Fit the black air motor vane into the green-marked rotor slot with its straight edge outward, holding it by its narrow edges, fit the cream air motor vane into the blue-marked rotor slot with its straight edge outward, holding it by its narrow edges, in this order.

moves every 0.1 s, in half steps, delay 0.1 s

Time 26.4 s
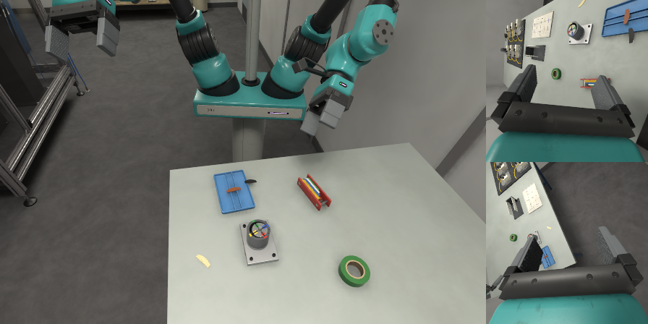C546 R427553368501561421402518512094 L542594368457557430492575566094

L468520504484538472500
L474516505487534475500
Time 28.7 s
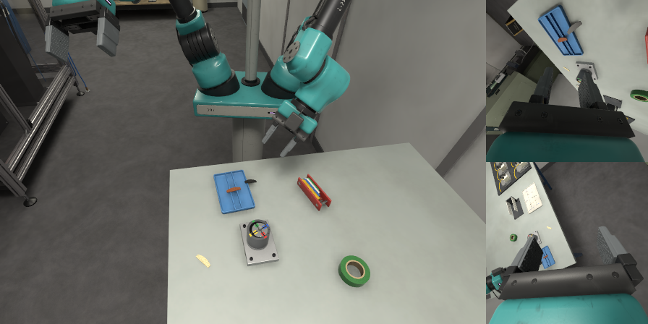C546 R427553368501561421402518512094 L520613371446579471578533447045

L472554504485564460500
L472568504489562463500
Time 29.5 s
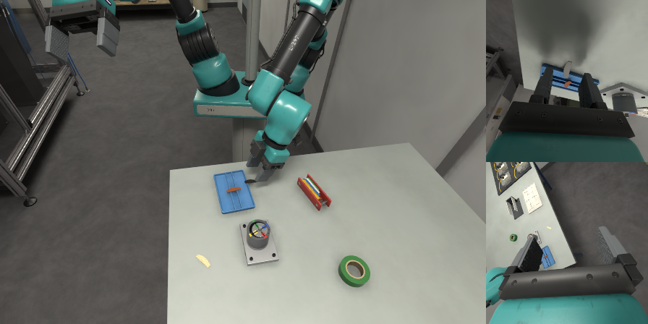C546 R427553368502561421402518512094 L511637373465593491541506409045

L500500500
hold
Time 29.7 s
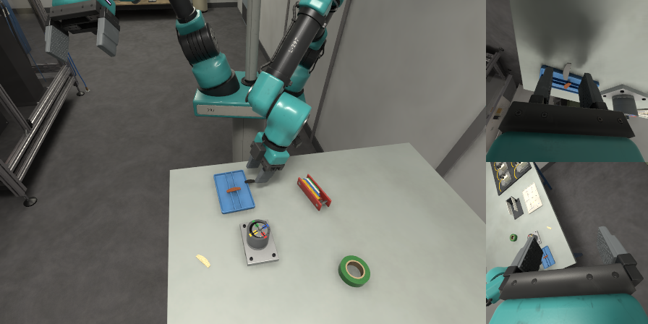C546 R427553368502561421402518512094 L511638373465593491541507409045

hold
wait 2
L494502497500500500472
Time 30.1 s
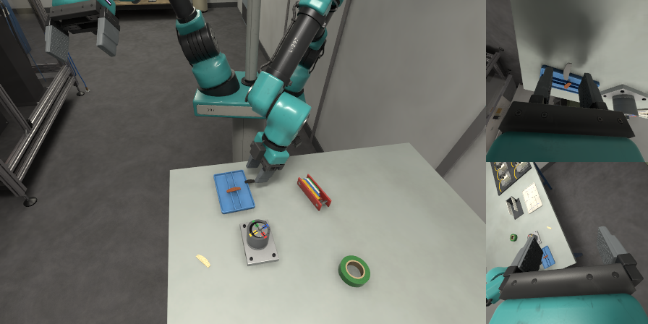C546 R427553368502561421402518512094 L511638373465593491541507409045

L485506494
L479512493
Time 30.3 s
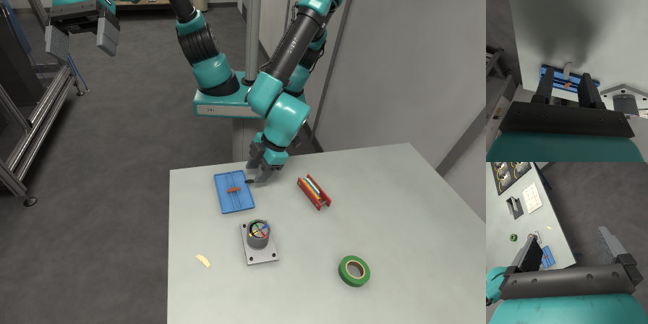C546 R427553368502561421402518512094 L510638372465593491541507409033

L479518491500500502500
L483520492
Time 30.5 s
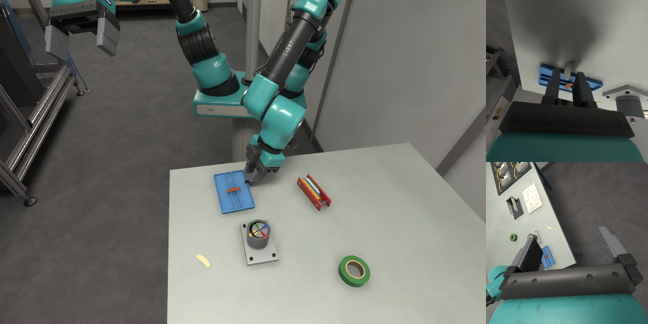C546 R427553368502561421402518512094 L508640371465593492540507409019

L489518495
L492514499
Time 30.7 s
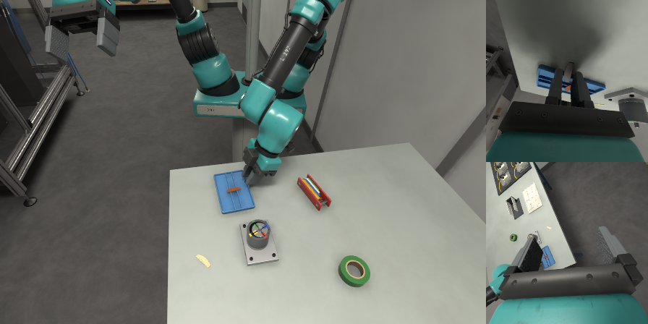C546 R427553368502561421402518512094 L506643371465593492540507409017

L496508499
hold
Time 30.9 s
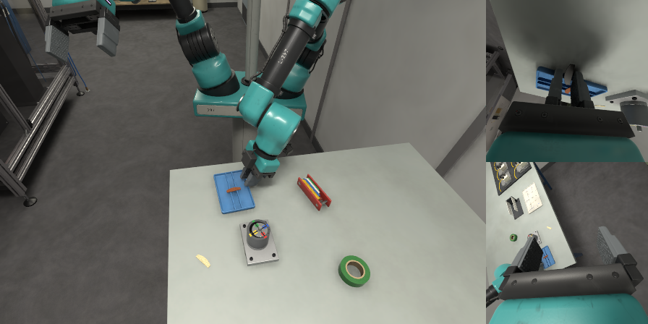C546 R427553368502561421402518512094 L505643371464593492540507409017

L500502500
L500502500500500500492
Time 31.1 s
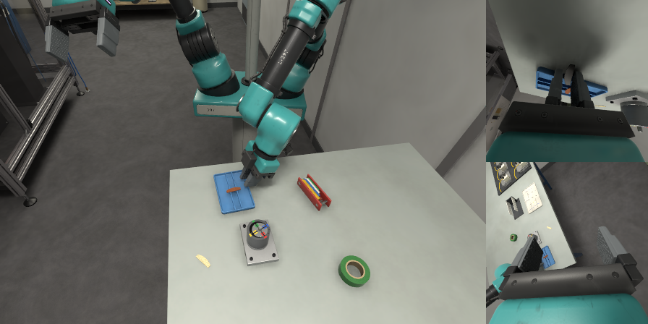C546 R427553368502561421402518512094 L505643371464593492540507409017

hold
hold
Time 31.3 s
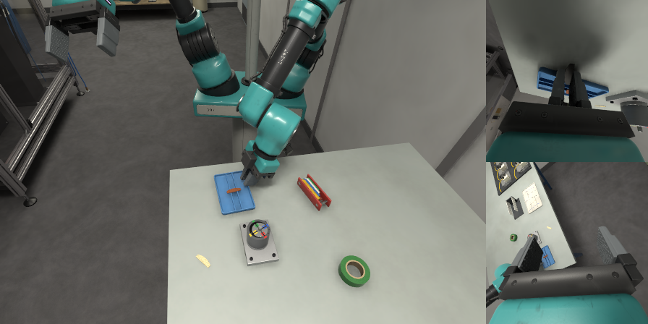C546 R427553368502561421402518512094 L505643371464593492540507409011

hold
L500502500500500500497
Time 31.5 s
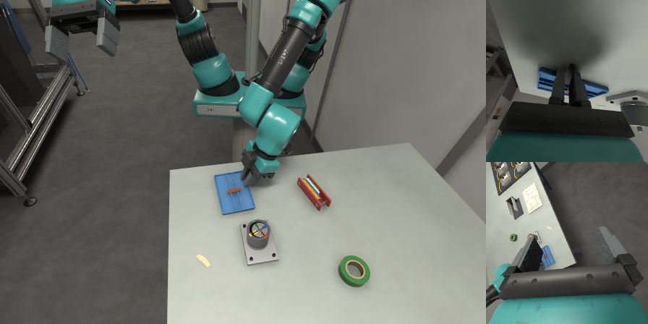C546 R427553368502561421402518512094 L505643371464593492540507409011

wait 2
L504500503
L511498507502500498500
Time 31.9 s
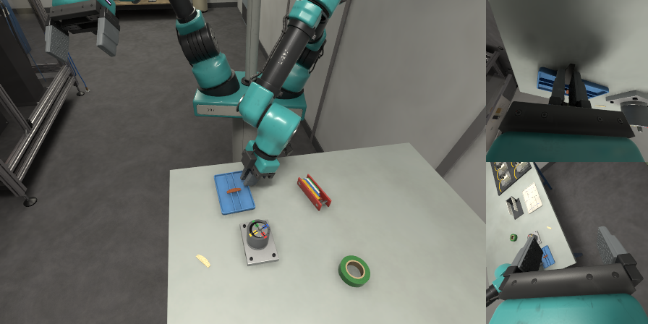C546 R427553368502561421402518512094 L506643371464593492540507409011

L517498510503500490500
L521500509505498477500
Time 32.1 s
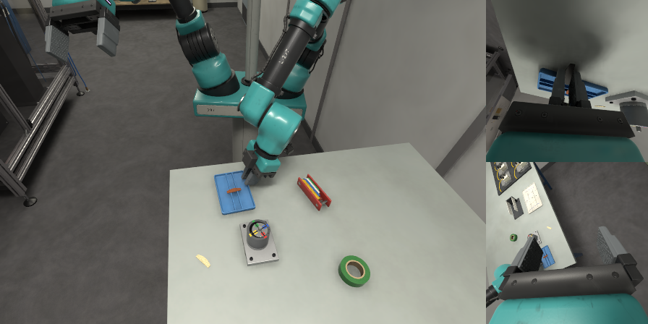C546 R427553368502561421402518512094 L507643371465593492540508409011

L519504510508498467500
L517506508509498463500
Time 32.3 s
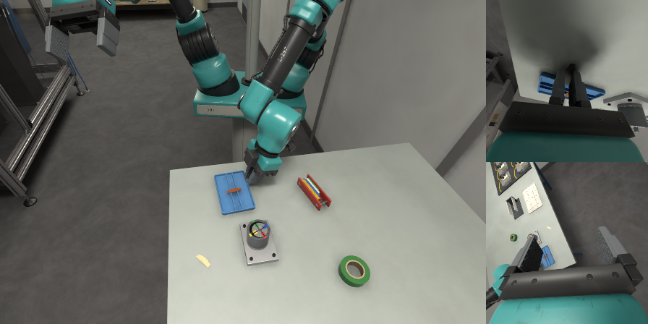C546 R427553368502561421402518512094 L509643372473596494541506409011

L513508506510498465500
L511512505506498471500
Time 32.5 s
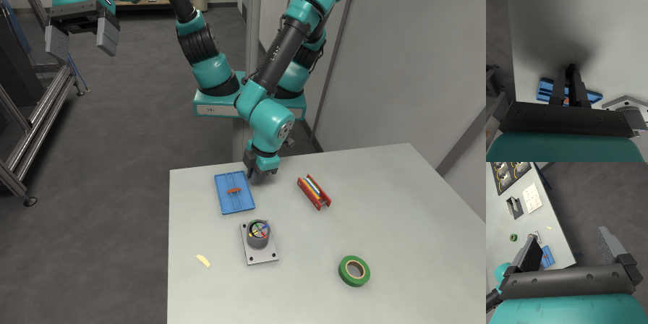C546 R427553368502561421402518512094 L511644373487599497543503410011

L504512503504500483500
L500506500
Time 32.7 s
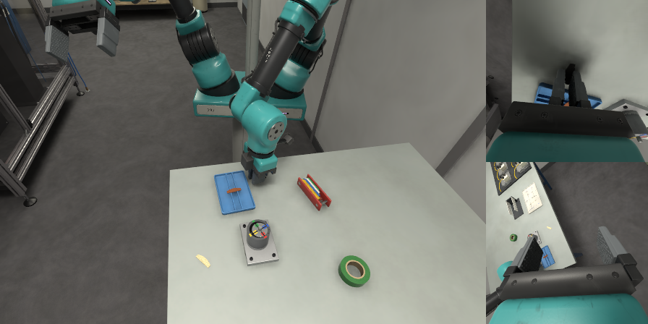C546 R427553368502561421402518512094 L512645374498600499543500410011

L500504500
L500502500500500500517
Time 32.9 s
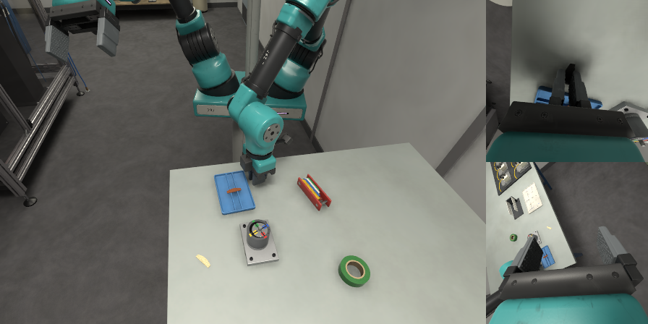C546 R427553368502561421402518512094 L512646374500600500543500410011

hold
hold
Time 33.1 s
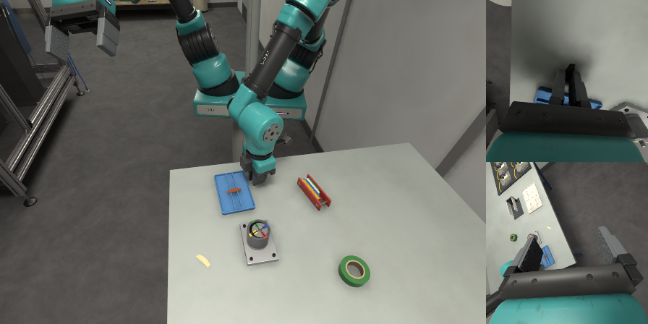C546 R427553368502561421402518512094 L512646374501600500543500410017

hold
hold
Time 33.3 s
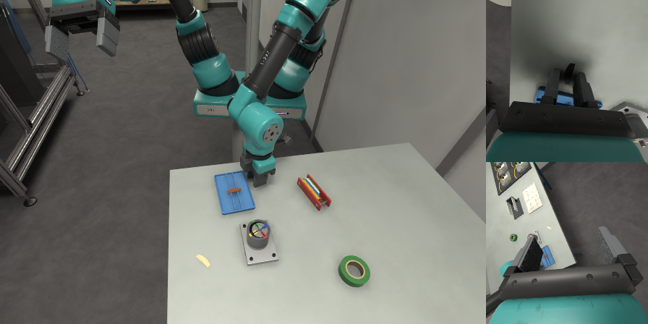C546 R427553368502561421402518512094 L512646374501600500543500410028

hold
L504498501500500500491
L509496505
